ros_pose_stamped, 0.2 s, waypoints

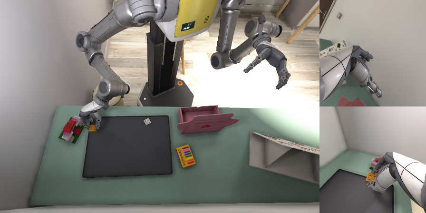R 276 -634 114, 46 -22 -86, -45 -89 -1, 14, tips 15 29 134, 16 70 135, 7 48 68, -11 46 60. L 525 15 441, 47 -86 -20, -88 -46 -10, 104, tips 9 10 133, 25 -112 135, 6 -113 135, -11 -113 131. Base. Camera 677 -520 943, -38 25 -89, 47 88 5
right_pose: {position: {x: 0.2764, y: -0.6335, z: 0.1142}, orientation: {x: 0.939, y: -0.223, z: 0.258, w: 0.055}}
right_gripper: {position: 0.0139}
right_thumb: {thumb_x: 0.0151, thumb_y: 0.0293, thumb_z: 0.1338}
right_index: {index_x: 0.0161, index_y: 0.0702, index_z: 0.1351}
right_middle: {middle_x: 0.0070, middle_y: 0.0484, middle_z: 0.0676}
right_ring: {ring_x: -0.0109, ring_y: 0.0462, ring_z: 0.0600}
left_pose: {position: {x: 0.5248, y: 0.0150, z: 0.4406}, orientation: {x: 0.645, y: -0.429, z: 0.559, w: 0.296}}
left_gripper: {position: 0.1037}
left_thumb: {thumb_x: 0.0088, thumb_y: 0.0099, thumb_z: 0.1331}
left_index: {index_x: 0.0249, index_y: -0.1125, index_z: 0.1348}
left_middle: {middle_x: 0.0065, middle_y: -0.1125, middle_z: 0.1353}
left_ring: {ring_x: -0.0114, ring_y: -0.1133, ring_z: 0.1313}
base: {forward: 0.0000, left: 0.0000, turn_left: 0.000}

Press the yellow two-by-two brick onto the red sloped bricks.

right_pose: {position: {x: 0.2421, y: -0.6778, z: 0.1245}, orientation: {x: 0.914, y: -0.307, z: 0.251, w: 0.084}}
right_gripper: {position: 0.0000}
right_thumb: {thumb_x: 0.0176, thumb_y: 0.0633, thumb_z: 0.1208}
right_index: {index_x: 0.0228, index_y: 0.0378, index_z: 0.1209}
right_middle: {middle_x: 0.0069, middle_y: 0.0480, middle_z: 0.0680}
right_ring: {ring_x: -0.0109, ring_y: 0.0461, ring_z: 0.0604}
left_pose: {position: {x: 0.5247, y: 0.0150, z: 0.4404}, orientation: {x: 0.645, y: -0.428, z: 0.559, w: 0.296}}
base: {forward: 0.0000, left: -0.0002, turn_left: 0.000}
